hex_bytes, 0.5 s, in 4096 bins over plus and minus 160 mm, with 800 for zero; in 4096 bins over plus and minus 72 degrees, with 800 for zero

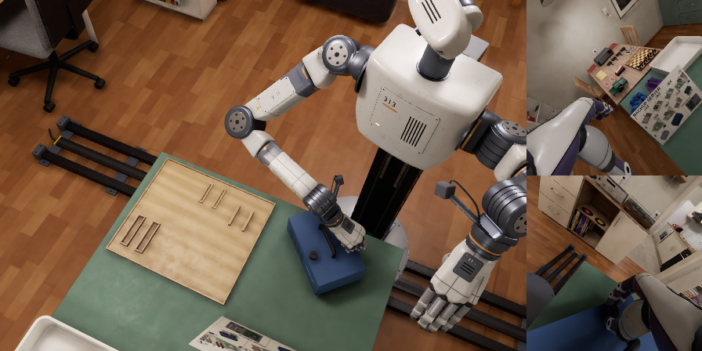R 292 1373 594, 5 100 -2, 89 -5 -45, 16, tips 13 32 124, 25 61 125, 7 65 125, -10 40 59, -21 40 53. L 336 884 285, 0 100 0, 62 0 79, 96, tips 15 12 123, 21 -106 124, 4 -106 125, -13 -107 122, -28 -104 102. Base. Camera 1487, 2 86 51, 100 -3 0

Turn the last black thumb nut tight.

80A8008038027D8A55FE582180E7FA8008008007FC7EF7F580180A7EE7FB8107E9800800800800800800000800800800800800800800800800800800800800800800800800800
